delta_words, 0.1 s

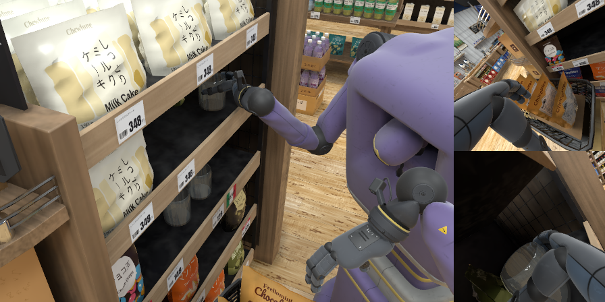R -39 478 1058, -92 21 33, 34 0 94, 81, tips 16 -11 103, 26 86 106, 7 86 106. L 200 554 442, 0 100 0, 95 0 33, 83, tips 17 11 104, 26 -92 107, 7 -92 107. Camera 808, 0 56 83, 100 -1 0

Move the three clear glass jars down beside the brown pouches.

R right 0 close 20t501524504i500476498m500485500 L right 0
